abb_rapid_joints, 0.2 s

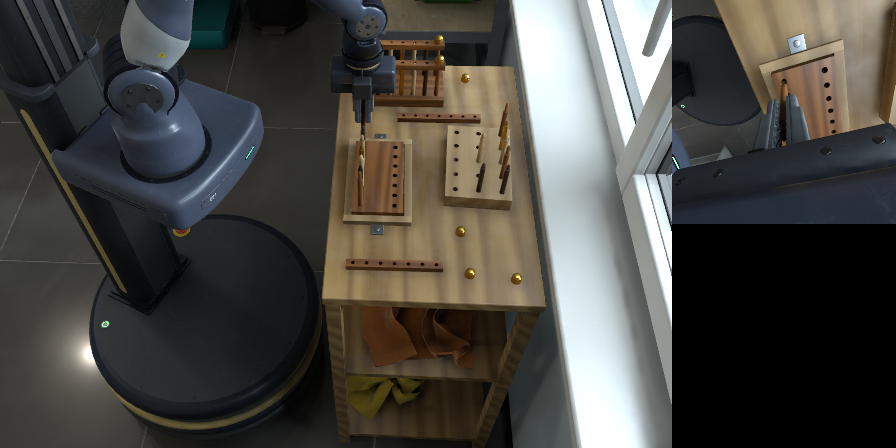R joints -40 32 107 0 40 106, 339 234 107, 0 0 -100, 91 41 0, 8. Torso joints 467. Base. Camera 749 -577 992, -31 51 -80, 88 47 -4
MoveAbsJ [-40.0,32.2,107.5,-0.3,40.2,105.8], vmax, fine, tool0;
g_MoveTo 7.8;
Set_torso [466.7];
Set_base [0.0,0.0,0.0];

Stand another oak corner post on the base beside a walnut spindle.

MoveAbsJ [-40.0,34.1,107.8,-0.4,37.9,105.8], vmax, fine, tool0;
g_MoveTo 0.0;
Set_base [-0.1,0.1,0.0];
